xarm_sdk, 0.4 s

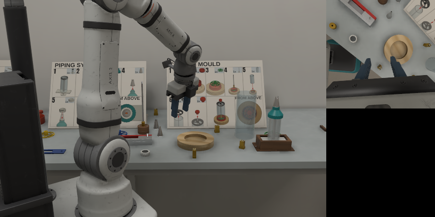R 424 170 1022, 8 29 -95, 96 22 15, 48. Base. Camera -260 -798 1405, 51 80 -30, 84 -54 -1
arm.set_servo_cartesian([423.5, 169.8, 1022.1, 171.2, -15.1, 105.4])
arm.set_gripper_position(371)
base.move(0.0, 0.0, 0.0)

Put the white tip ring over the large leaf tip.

arm.set_servo_cartesian([357.9, 203.4, 972.7, 176.9, -4.5, 117.3])
base.move(0.2, 0.0, 0.0)
